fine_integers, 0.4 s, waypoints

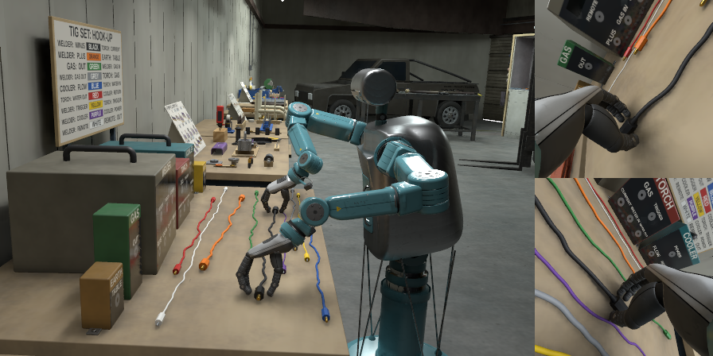R 477 -74 818, 7 -26 -96, 100 0 8, 30, tips 15 24 125, 23 70 126, 6 70 125. L 485 632 817, 7 26 -96, -100 1 -7, 35, tips 15 -22 124, 24 -72 126, 6 -72 125. Base. Camera 420 1761 1324, 5 -98 -21, -100 -5 3
47679,-7380,81756,20611,20326,-1949,3044,1521,2417,12459,2347,6963,12567,610,6958,12541,48506,63234,81710,-20459,20500,1984,3489,1521,-2192,12431,2392,-7165,12563,592,-7198,12533,0,0,0

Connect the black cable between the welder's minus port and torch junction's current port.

47659,-7310,81750,20613,20338,-1942,1996,1515,2979,12452,2357,6456,12539,609,6456,12543,48517,63236,81693,-20460,20502,1974,2466,1507,-2683,12430,2392,-6565,12563,592,-6698,12533,4,-1,0
